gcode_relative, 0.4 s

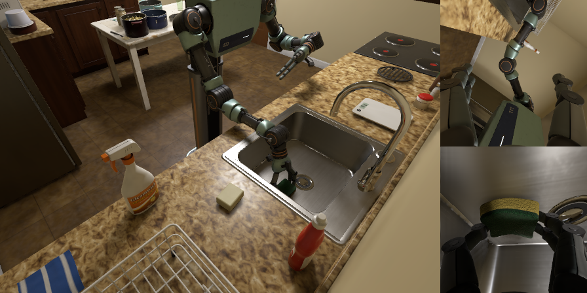R 665 -256 774, 41 -9 -91, 12 99 -4, 67, tips 0 -45 146, 12 39 147, -12 40 147. L 356 106 1072, 1 -97 -26, 50 -22 84, 126, tips 0 75 145, 12 -74 147, -12 -74 147. Camera 928 -874 1608, -52 49 -69, 69 72 -1

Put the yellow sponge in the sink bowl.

T1 G91 G1 X-0.2 Y-0.3 Z-5.6 A0.0 B0.0 C0.0 S52.2
